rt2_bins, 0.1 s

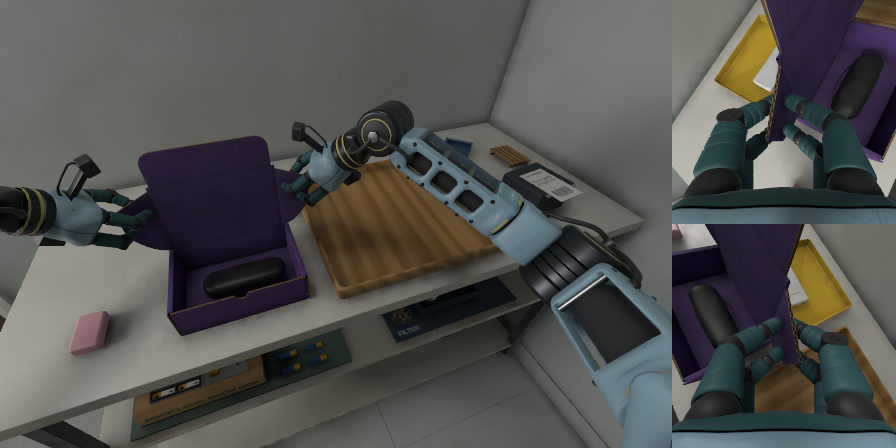R 626 -85 164, 47 57 -68, 87 -43 24, 0, tips 18 -8 131, 19 7 132, -19 8 131, -19 -7 130. L 608 190 163, 54 -49 -68, -80 -55 -23, 0, tips 19 7 131, 19 -8 131, -19 -9 131, -19 6 130. Base. Head -16 42. Camera 134 -23 520, 71 -20 -68, -28 -96 0

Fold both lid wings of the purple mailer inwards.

0 126 129 128 129 129 114 255 128 128 128 128 128 128 128 128 128 128 127 128 126 127 128 127 130 142 255 128 128 128 128 128 128 128 128 128 128 128 128 128 128 128 128 128
